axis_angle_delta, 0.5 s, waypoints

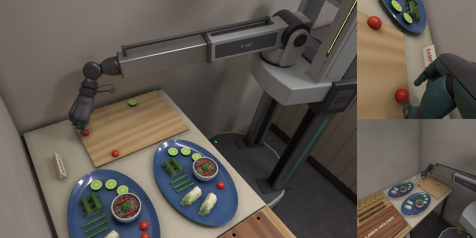R 897 76 57, 19 -10 -98, 36 93 -3, 20, tips 15 20 122, 15 74 123, 6 36 87, -9 31 78, -19 32 70. Base. Camera 804 892 879, -25 -67 -70, -96 26 9

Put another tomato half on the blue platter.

position: -0.1 -0.1 -2.6; rotation: -0.98 -0.18 0.01 0.6; thumb: 0.0 0.0 0.0; index: 0.0 0.0 0.0; middle: 0.0 0.0 0.0; ring: 0.0 0.0 -0.1; little: 0.1 0.0 0.0
base: 0.0 0.0 0.0
